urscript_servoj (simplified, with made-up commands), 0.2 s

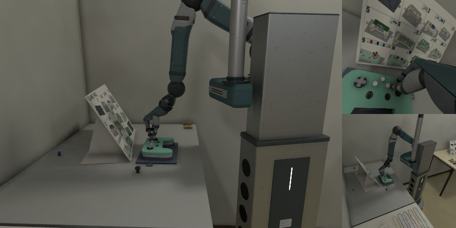R joints -70 48 127 -28 22, 187 432 840, -23 4 -97, 60 79 -11, 0, tips 15 42 124, 17 50 125, 7 43 68. Torso joints 718. Base. Camera -815 529 1178, 96 -17 -23, -18 -98 -1
servoj([-1.2258, 0.8366, 2.2149, -0.4802, 0.3860])
rq_move(255)
set_thumb([0.015, 0.042, 0.124])
set_index([0.017, 0.050, 0.125])
set_middle([0.007, 0.043, 0.068])
set_torso([0.718])
set_base([0.000, 0.000, 0.0000])

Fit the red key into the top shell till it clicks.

servoj([-1.2250, 0.8551, 2.2066, -0.4847, 0.3841])
set_thumb([0.018, 0.067, 0.112])
set_index([0.022, 0.026, 0.113])
set_middle([0.007, 0.043, 0.065])
set_torso([0.717])
set_base([0.000, 0.000, 0.0002])
